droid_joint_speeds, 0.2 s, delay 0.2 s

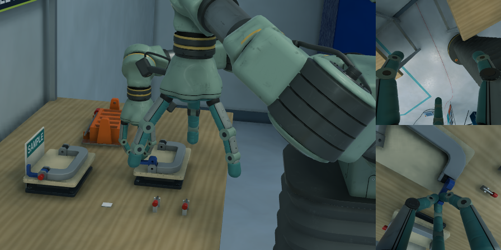R joints 91 44 -93 83 -127 109 93, 558 -311 88, -2 -6 -100, -2 100 -6, 3, tips 0 -8 147, 9 5 147, -10 5 147. L joints 128 58 -95 113 -111 136 -82, 380 301 326, 0 0 -100, 0 -100 0, 142, tips 0 82 147, 71 -41 147, -71 -41 147. Torso joints 364. Base. Camera 305 1169 647, 8 -95 -30, -99 -11 6

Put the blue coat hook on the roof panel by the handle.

[-0.06, 0.01, 0.01, -0.01, -0.01, -0.06, 0.01, 1.00, 0.000, 0.000, 0.000, 0.000, 0.000, 0.000, 0.000, 0.000, 0.000, 0.00, 0.00, 0.00, 0.00, 0.00, 0.00, 0.00, 0.00, 0.000, 0.000, 0.000, 0.000, 0.000, 0.000, 0.000, 0.000, 0.000, 0.000, 0.000, 0.000, 0.00]
